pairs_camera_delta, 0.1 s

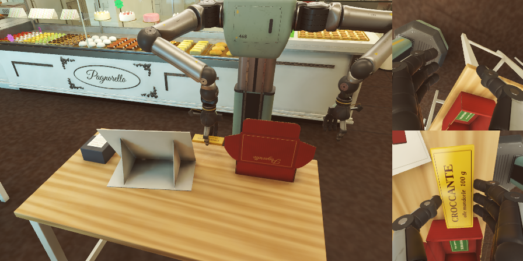R 59 33 1285, 2 83 55, 28 -54 80, 47, tips 0 -34 144, 23 31 147, 0 31 146, -23 31 146. L 621 9 1260, 2 84 55, 6 55 -84, 59, tips 0 40 145, 23 -38 146, 0 -38 147, -23 -37 147. Base. Camera 1642, -3 -83 -55

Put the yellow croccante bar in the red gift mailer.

R: position x=+54 y=+7 z=-18 rotation rx=-0.1 ry=-0.2 rz=-0.5 grip=-15 thumb thumb_x=+0 thumb_y=+15 thumb_z=-3 index index_x=+0 index_y=-9 index_z=-2 middle middle_x=+0 middle_y=-8 middle_z=-2 ring ring_x=+0 ring_y=-8 ring_z=-1 | L: position x=+0 y=+0 z=+0 rotation rx=+0.0 ry=+0.0 rz=+0.1 grip=+1 thumb thumb_x=+0 thumb_y=+0 thumb_z=+0 index index_x=+0 index_y=+1 index_z=+0 middle middle_x=+0 middle_y=+0 middle_z=+0 ring ring_x=+0 ring_y=+0 ring_z=+0 | base forward=+0 left=+0 turn_left=+0.0
